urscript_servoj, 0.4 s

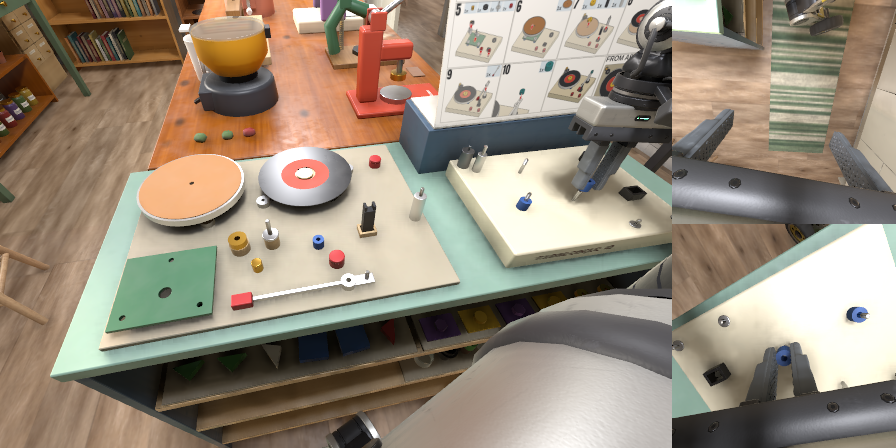R joints 89 110 -87 95 -86 101 -158, 213 -581 84, -14 10 -98, 59 81 0, 16. L joints 137 85 -107 125 111 -111 103, 290 350 209, -1 0 -100, -87 50 0, 110. Torso joints 326. Base. Head -32 48. Camera 107 -42 397, 57 -35 -74, -53 -85 0
servoj([1.5506, 1.9118, -1.5258, 1.6537, -1.4988, 1.7586, -2.7659]) # right
rq_move(218) # right
servoj([2.3825, 1.4918, -1.8738, 2.1825, 1.9342, -1.9459, 1.7978]) # left
rq_move(0) # left
set_torso([0.326])
set_base([0.000, 0.000, 0.0000])
set_head([-0.5580, 0.8360])

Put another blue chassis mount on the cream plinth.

servoj([1.5356, 1.9121, -1.5597, 1.6556, -1.4988, 1.7108, -2.7675]) # right
rq_move(254) # right
set_base([0.000, 0.000, 0.0002])
set_head([-0.5551, 0.8363])
